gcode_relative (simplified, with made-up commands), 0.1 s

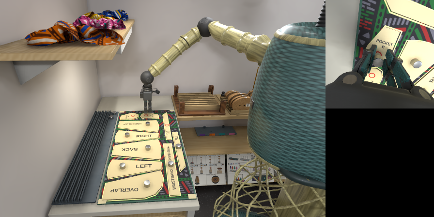R 757 -392 835, 1 0 -100, -31 95 0, 26. Base. Camera 374 756 1490, 21 -86 -47, -97 -24 1

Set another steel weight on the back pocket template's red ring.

G91 G1 X-0.1 Y-0.7 Z-5.1 A0.0 B0.0 C0.0 S17.8
